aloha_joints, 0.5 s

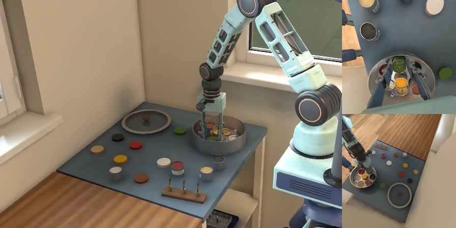R joints 14 36 -4 114 5 30 57, 450 -129 60, -1 0 -100, 98 20 -1, 44. Torso joints 381. Base. Camera -254 1245 990, 48 -74 -47, -85 -52 -5
[0.244, 0.627, -0.067, 1.998, 0.083, 0.526, 0.994, 0.32, 0.381, 0.000, 0.000, 0.000]

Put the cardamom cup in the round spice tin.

[0.245, 0.643, -0.066, 1.997, 0.086, 0.510, 0.992, 0.28, 0.381, 0.000, 0.000, 0.000]
